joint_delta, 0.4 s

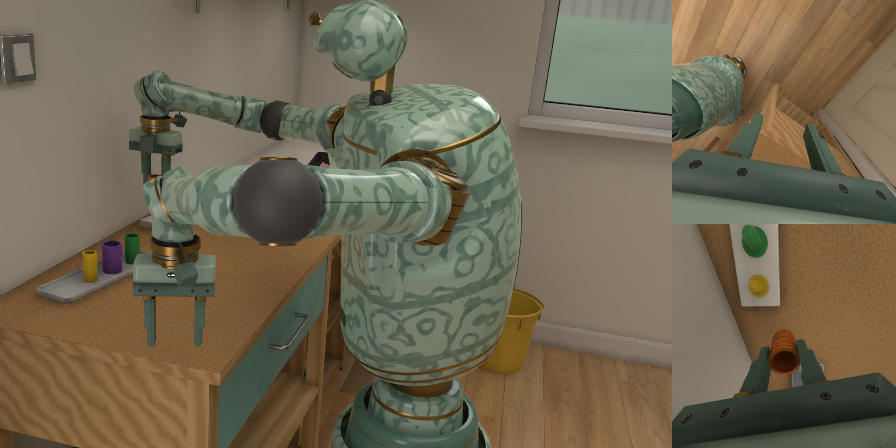R joints 82 69 -54 86 127 -130 -6, 522 -486 901, 0 0 -100, -91 41 0, 34. L joints 123 47 -115 122 120 -88 6, 450 198 860, 0 0 -100, 100 -2 0, 56. Torso joints 208. Base. Camera 407 1157 1361, -18 -93 -32, -98 16 7

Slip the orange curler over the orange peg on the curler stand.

R445593542438487542328495 L500500500500500500501500
